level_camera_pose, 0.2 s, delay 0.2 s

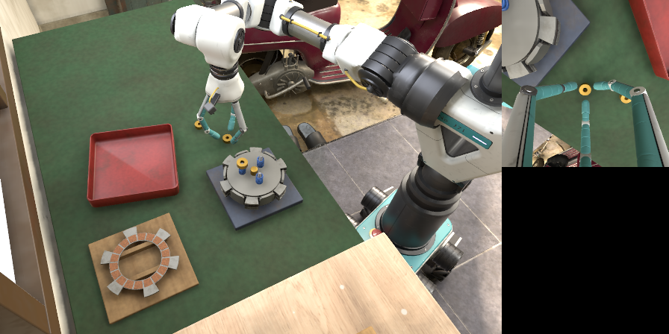R -48 761 657, 0 100 0, -65 -1 76, 35, tips 0 -24 199, 20 12 200, -20 12 199. Camera 787, 1 81 59, 100 -2 0
R488690414500600500435499576035t500500500i500500500m500500500

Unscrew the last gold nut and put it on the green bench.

R488682414500600500435499576035t500501500
